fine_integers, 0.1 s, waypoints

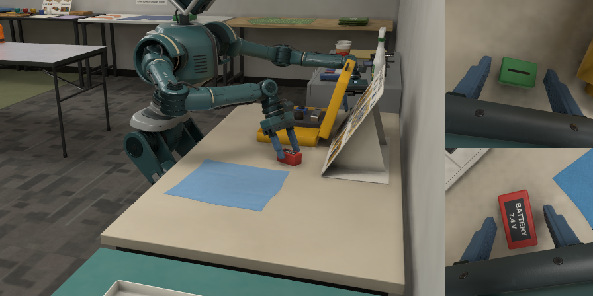R 549 -245 35, 45 -14 -88, -31 -95 0, 64. L 617 350 36, 33 -58 -74, -87 -50 0, 72. Base. Camera 1059 -1657 598, -44 83 -35, 89 46 -1
54914,-24539,3502,29426,-4633,7421,6381,61704,34984,3590,22825,-13231,8736,7160,0,0,0

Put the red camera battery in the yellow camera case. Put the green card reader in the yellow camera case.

54919,-24528,3546,29430,-4624,7426,2381,61661,35044,3658,22971,-13197,8709,3160,-17,3,-4
